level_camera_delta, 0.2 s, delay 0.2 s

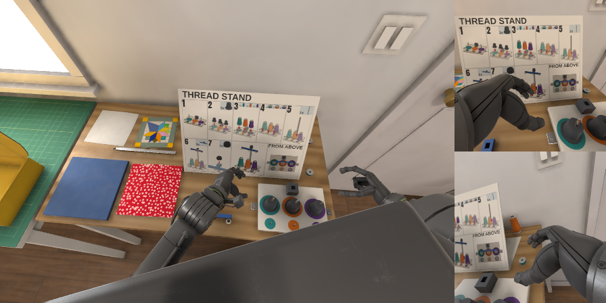R 353 593 246, -77 57 29, 32 -6 95, 60, tips 13 3 104, 20 75 105, 6 76 105, -9 34 56, -18 32 50. L 45 583 230, 63 77 9, 14 0 -99, 48, tips 13 -9 105, 20 -70 106, 5 -70 105, -8 -34 56, -18 -33 50. Base. Head -15 59. Camera 704, 0 86 51, 100 0 0

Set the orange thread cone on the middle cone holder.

R489484617507497516501t500500500i500500500m500500500r500500499l500500500 L500500500500500500501t500501500i500499500m500500500r500500500l500500499
